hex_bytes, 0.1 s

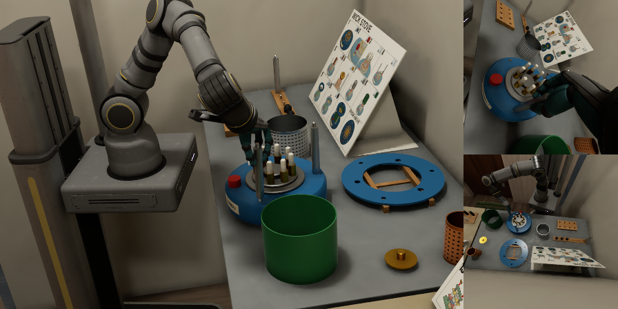R -8 573 1070, -1 100 0, 61 0 79, 10, tips 12 26 104, 20 47 105, 5 51 105. Base. Camera 734, -5 46 89, 99 10 0

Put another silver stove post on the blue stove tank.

7FD80180D800800800FFF800800800800800800800800800800800800
